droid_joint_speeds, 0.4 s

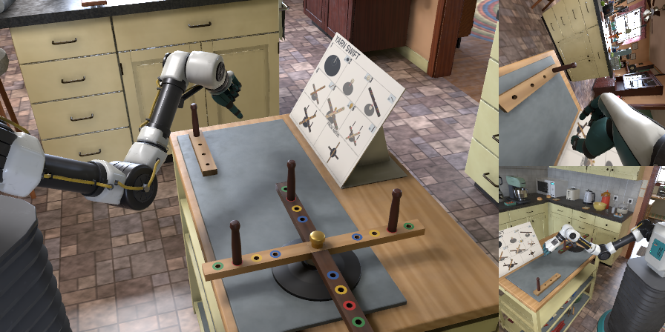R joints 47 16 85 18 -81 -52, 664 -355 184, 35 -42 -84, 77 64 0, 20, tips 15 23 124, 15 71 125, 6 44 74, -10 40 66, -21 39 59. Torso joints 317. Base. Camera -501 -855 841, 78 31 -55, 35 -94 -3

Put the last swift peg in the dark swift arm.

[0.25, -0.42, -0.46, -0.09, 0.16, -0.39, 0.80, 0.000, 0.000, 0.000, 0.000, 0.000, 0.000, 0.000, 0.000, 0.000, 0.000, 0.000, 0.000, 0.000, 0.000, 0.000, 0.000, 0.000, 0.000, 0.000]
